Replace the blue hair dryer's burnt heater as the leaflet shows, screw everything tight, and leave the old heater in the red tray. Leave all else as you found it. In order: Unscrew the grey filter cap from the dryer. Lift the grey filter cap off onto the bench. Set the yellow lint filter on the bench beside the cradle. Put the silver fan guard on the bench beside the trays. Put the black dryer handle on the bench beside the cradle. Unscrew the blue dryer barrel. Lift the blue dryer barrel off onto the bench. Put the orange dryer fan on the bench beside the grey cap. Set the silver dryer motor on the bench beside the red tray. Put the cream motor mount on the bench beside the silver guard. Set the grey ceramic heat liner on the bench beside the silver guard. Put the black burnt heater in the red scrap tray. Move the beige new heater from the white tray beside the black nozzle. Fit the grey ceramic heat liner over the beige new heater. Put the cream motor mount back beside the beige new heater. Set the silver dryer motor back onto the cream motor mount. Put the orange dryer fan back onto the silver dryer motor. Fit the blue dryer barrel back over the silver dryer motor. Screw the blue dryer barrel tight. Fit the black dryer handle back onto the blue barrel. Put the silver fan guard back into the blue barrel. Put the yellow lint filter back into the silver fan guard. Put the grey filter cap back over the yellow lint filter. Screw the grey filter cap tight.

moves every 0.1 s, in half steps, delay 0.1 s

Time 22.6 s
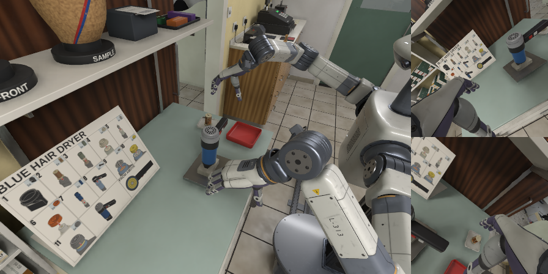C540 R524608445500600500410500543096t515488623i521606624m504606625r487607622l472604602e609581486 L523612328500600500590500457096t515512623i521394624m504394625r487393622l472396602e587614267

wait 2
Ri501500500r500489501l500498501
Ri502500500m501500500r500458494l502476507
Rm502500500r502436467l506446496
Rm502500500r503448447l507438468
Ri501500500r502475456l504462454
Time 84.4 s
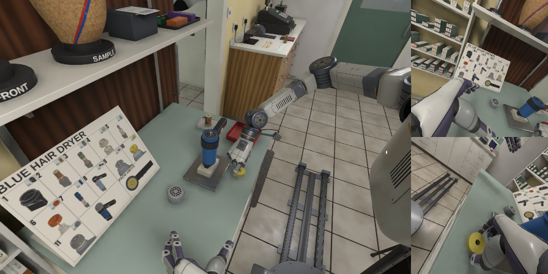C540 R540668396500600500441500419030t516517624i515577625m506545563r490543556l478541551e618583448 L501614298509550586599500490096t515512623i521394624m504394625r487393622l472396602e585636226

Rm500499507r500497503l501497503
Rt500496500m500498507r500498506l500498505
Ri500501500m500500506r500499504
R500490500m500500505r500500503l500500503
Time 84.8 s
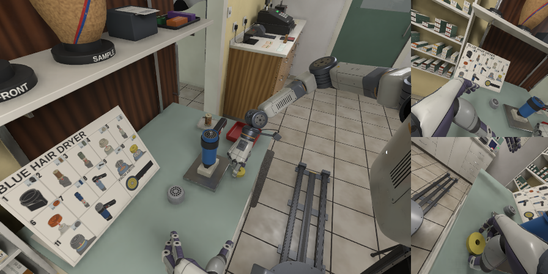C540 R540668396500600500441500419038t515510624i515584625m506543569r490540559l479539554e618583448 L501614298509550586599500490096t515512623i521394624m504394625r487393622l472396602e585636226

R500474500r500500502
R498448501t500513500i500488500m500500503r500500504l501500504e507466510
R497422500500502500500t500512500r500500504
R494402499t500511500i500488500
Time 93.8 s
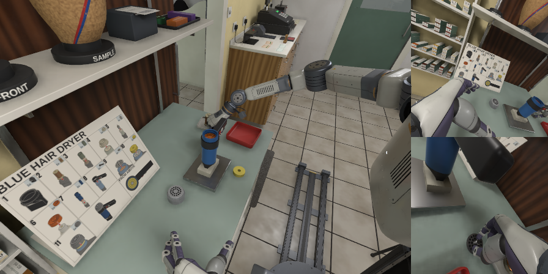C540 R516668450500600500403500476006t515532624i515562625m507545562r490543556l478542551e612585446 L501614298509550586599500490096t515512623i521394624m504394625r487393622l472396602e585636226

R498482501t500499500
R498458501t500493500i500508500m500499503r500499502l500499501
R499426498t500481501i499519501m500499507r500496504l501498505
R500404493t500470501i499530501m500498507r500499505l500499504
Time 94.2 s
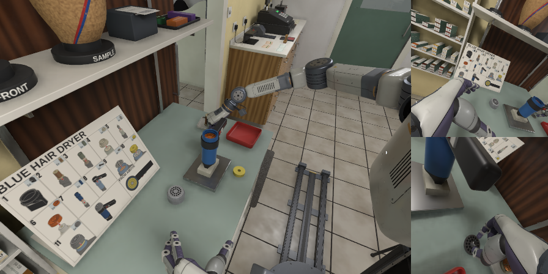C540 R516663450500600500403500476013t515528624i516568625m507544564r490543557l478541551e612583447 L501614298509550586599500490096t515512623i521394624m504394625r487393622l472396602e585636226

R499390488t501474500m500499507r500499503l501498504e523436518
R496384481500498500500t500484499m500500505r500501505l501499504e520434515
R494386470t500494499m500501504l501499504e512436511
R494388460500496500500
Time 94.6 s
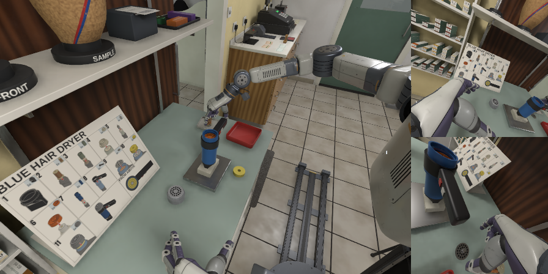C540 R516642447500600500403500475055t515499624i515595626m507543572r490541562l479539557e616572450 L501614298509550586599500490096t515512623i521394624m504394625r487393622l472396602e585636226

R491394445r500500502
R490402434499496498500l500500501
R487414419499496498500r500499501
R484428408500494500500r500499501e480458492
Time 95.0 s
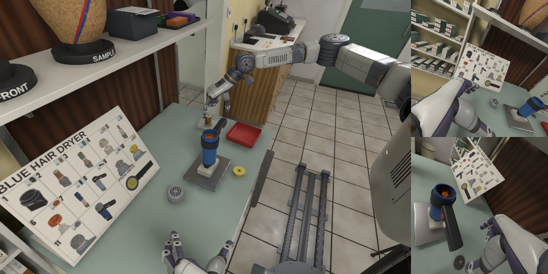C540 R514622436500600500404500473056t515498624i515595626m507544574r490541565l479539559e618563451 L501614298509550586599500490096t515512623i521394624m504394625r487393622l472396602e585636226

R483446399500494500500
R482458391500492500500
R482476388499494498500
R482490388500494500500
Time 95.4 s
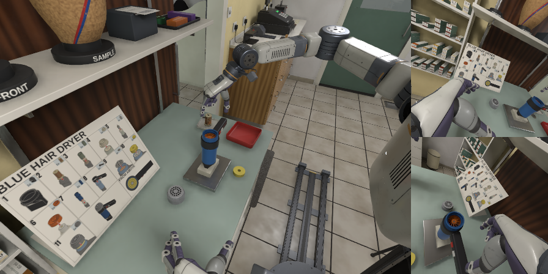C540 R511612417500600500405500469056t515498624i515595626m507544574r490540566l479539560e613556449 L501614298509550586599500490096t515512623i521394624m504394625r487393622l472396602e585637226

R484504401500494500500e453486479
R489514425500494500500
R494520457
R499524481
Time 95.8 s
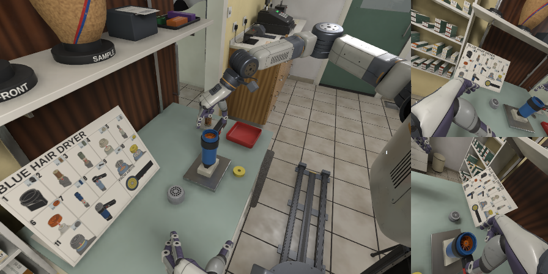C540 R508613399500600500406500466056t515498624i515595626m507544574r490540566l479539560e604553445 L501614298509550586599500490096t515512623i521394624m504394625r487393622l472396602e585636226

R499514498
hold
hold
R500500500
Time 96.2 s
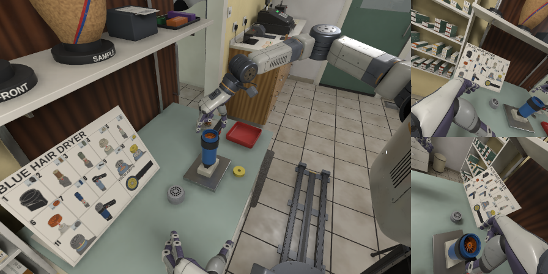C540 R508615398500600500406500466056t515498624i515595626m507544574r490540566l479539560e603554445 L501614298509550586599500490096t515512623i521394624m504394625r487393622l472396602e585636226

hold
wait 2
Ri501501500m500500501
Rt500497500i503503500m499501512
Rt500494500i506507500m498513534
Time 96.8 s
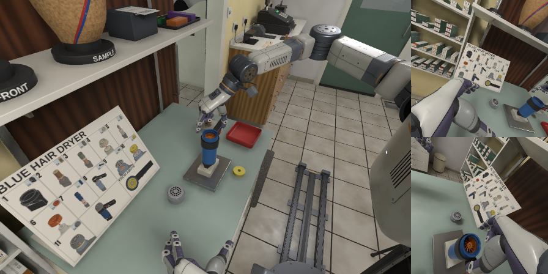C540 R508615398500600500406500466056t515498624i515595626m507544574r490540566l479539560e603554445 L501614298509550586599500490096t515512623i521394624m504394625r487393622l472396602e585636226

Rt500491499i507509499m499541547
Rt500492499i506507499m501555537
Rm502544518
Rm501528503
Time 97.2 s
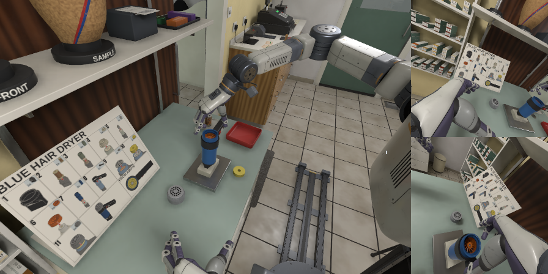C540 R508615398500600500406500466087t515489623i522605625m505578622r490540566l479539560e603554445 L501614298509550586599500490096t515512623i521394624m504394625r487393622l472396602e585636226

hold
hold
hold
hold
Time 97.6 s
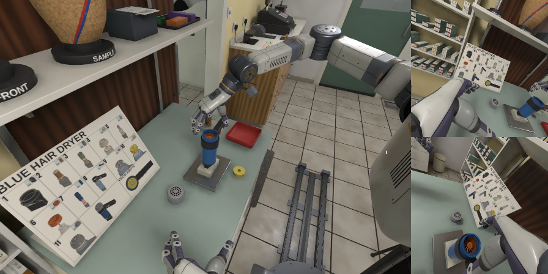C540 R508615398500600500406500466096t515488623i523606624m506606626r490540566l479539560e603554445 L501614298509550586599500490096t515512623i521394624m504394625r487393622l472396602e585636226

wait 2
R500520500t500510502i500492501m500490500
R500540500498500501500
R500558500i500493501m500496500
R500560500t500501500i500499500m500501500
R500554500t501511501i500494501m500495500r500500499l500500499e493518497
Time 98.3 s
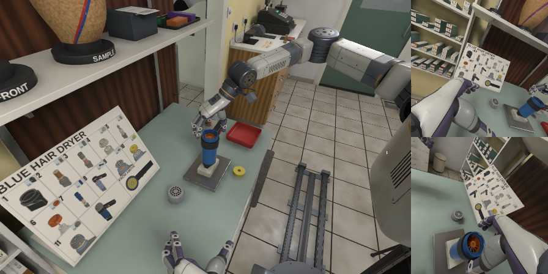C540 R508621398500600499406500466086t515497625i523598625m506597626r490540566l479539560e602558445 L501614298509550586599500490096t515512623i521394624m504394625r487393622l472396602e585636226

R500538497t500501500i500498500m500497500r499500500l501500500
R500518500t500514501i500493501m500493500r500500499l500500499
R500506500t500496499i500502499m500500499r500500501l500500501
Rm500501500
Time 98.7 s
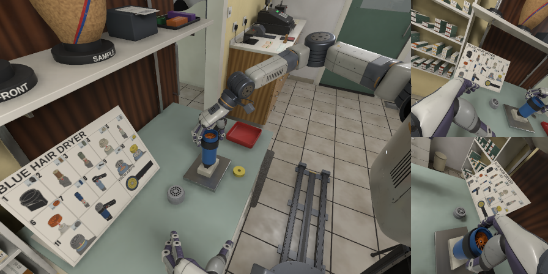C540 R508629398500600499406500466076t515503625i523594626m506594626r490540565l479539559e601561444 L501614298509550586599500490096t515512623i521394624m504394625r487393622l472396602e585636226

Rt500498499i500498499m500495500
Rt500509499i500488500m500488500
Ri500487500
Rt500511500i500488500m500488500
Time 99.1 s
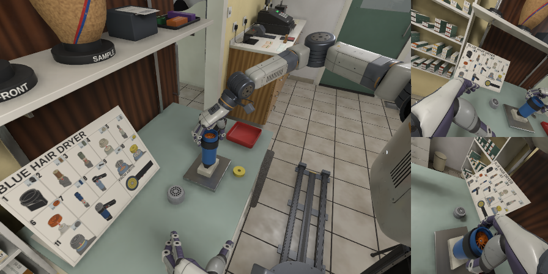C540 R508629398500600499406500466070t515504625i523590625m506589625r490540566l478539560e601561444 L501614298509550586599500490096t515512623i521394624m504394625r487393622l472396602e585636226

Ri500497500m500496499l501500499
Rt502529496i499488499m500488497r500500498l501501498
Rt504548487i498479497m500479494r500500497l501500497
Rt504553484i498475496m500476493
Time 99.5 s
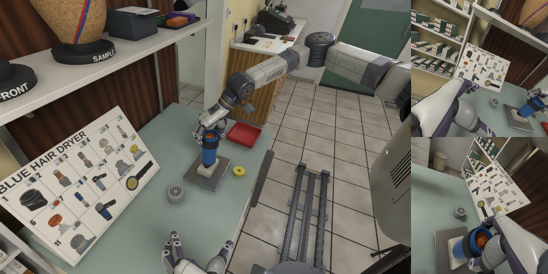C540 R508629398500600499406500466062t515508625i524584625m506584625r490540566l479539559e601561444 L501614298509550586599500490096t515512623i521394624m504394625r487393622l472396602e585636226

Rt504553482i498472495m500472492r500500497l501500497
Ri498471495r500500497
Rl501500498
Rm499472492r500500497l500500498
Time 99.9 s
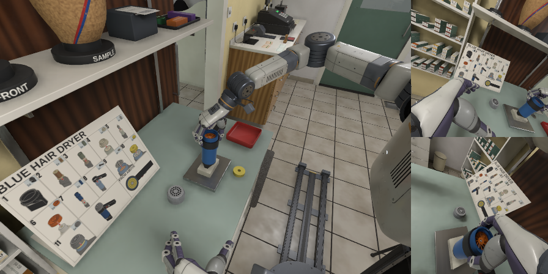C540 R508629398500600499406500466059t516510625i524584625m507584625r490540562l479539556e601561444 L501614298509550586599500490096t515512623i521394624m504394625r487393622l472396602e585636226

hold
Rr500501497l500500498
R500490500
R500474500t504551483i497472495r500501498l500501498
R500454500
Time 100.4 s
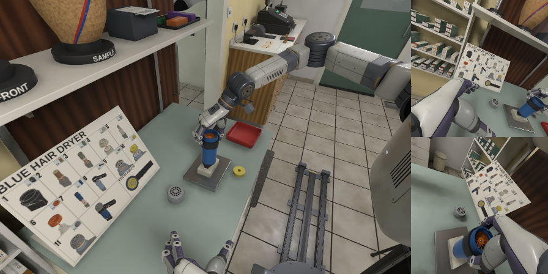C540 R508629398500600499406500466059t516510625i525584625m506584625r491541558l479539553e601561444 L501614298509550586599500490096t515512623i521394624m504394625r487393622l472396602e585636226

R499442498i497473495m499473492r499501499
R502434499
R502434499t504550484m500474493r499501499l500501499
R502438486500502500500e499464496
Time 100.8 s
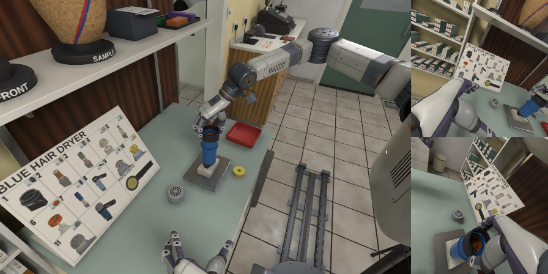C540 R508619398500600499406500466059t516510625i524584625m506584625r490541557l479540552e603557445 L501614298509550586599500490096t515512623i521394624m504394625r487393622l472396602e585636226

R504444460502506499500
R508460428502512499500
R511486401502516499500
R513516390500518500500
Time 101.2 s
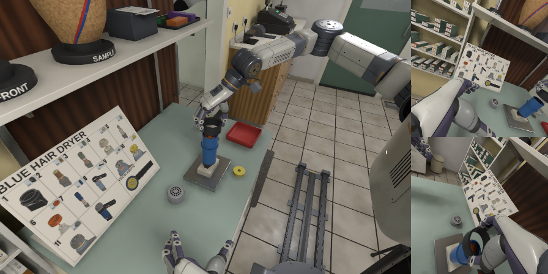C540 R509608392500600500405500469059t515510625i524584625m507584625r490542556l478541551e601550443 L501614298509550586599500490096t515512623i521394624m504394625r487393622l472396602e585636226

R513542390500518500500
R513564400500516500500
R512580413500514500500e441532461
R510594424500514500500e441550458
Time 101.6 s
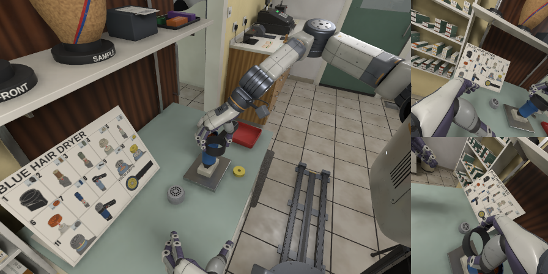C540 R511615371500600500402500480059t515510625i524584625m507584625r490542556l478541551e591550437 L501614298509550586599500490096t515512623i521394624m504394625r487393622l472396602e585636226

R508602435500512500500e447560459
R506610449500510500500e457574464 Le501500502
R505614462500506500500e468576469
R505618472500504500500e476584470 Le500502500
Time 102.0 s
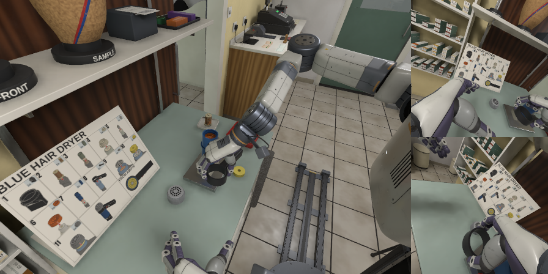C540 R513634358500600500401500488059t515510625i524584625m507584625r490542556l478541551e581561429 L501614298509550586599500490096t515512623i521394624m504394625r487393622l472396602e585636226

R502618479500504500500e485584472
R502610486e492576474
R503594493e498564480
R502568499e500544486
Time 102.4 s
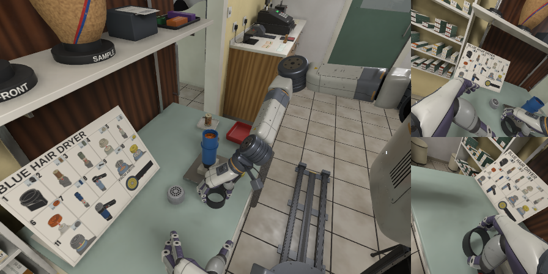C540 R514657354500600500400500491059t515510625i524584625m507584625r490542556l478541551e577577423 L501614298509550586599500490096t515512623i521394624m504394625r487393622l472396602e585636226

R500546500
R500526500
hold
hold
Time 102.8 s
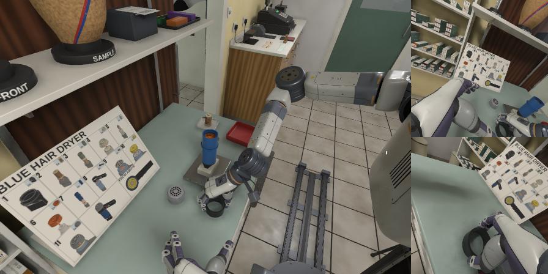C540 R514667353500600500400500491059t515510625i524584625m507584625r490542556l478541551e577584421 L501614298509550586599500490096t515512623i521394624m504394625r487393622l472396602e585636226

hold
R500502500
Rt504539491i498480497m499480495r500501500
Rt501514499i499493500m500493499
R500500500t500499500i500501500m500501500r500499500
Rt500497500i500503500m500503500r500499500
